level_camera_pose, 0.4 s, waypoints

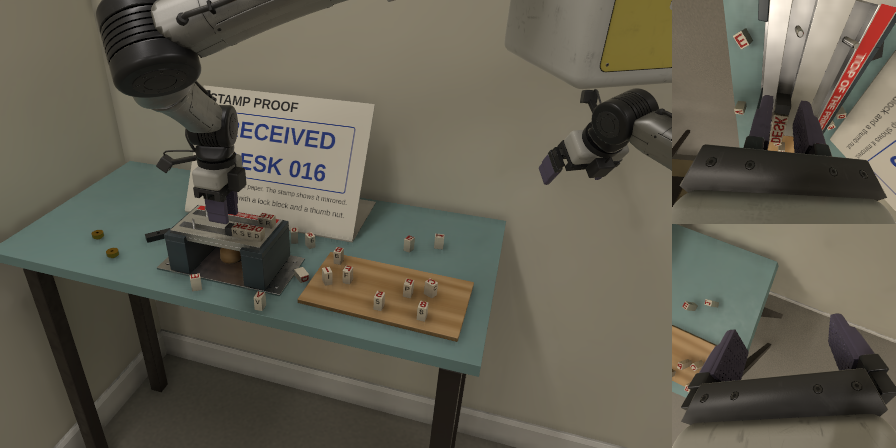R 441 461 958, -11 82 56, 98 0 19, 94. L -215 530 928, 0 100 0, 33 0 94, 26. Base. Camera 1422, 0 52 86, 100 0 0
R610615490489582556598500519094 L446633482500600500533500594026 B500500500

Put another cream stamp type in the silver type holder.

R610615490489583555598500520094 L452626488500600500493500600026
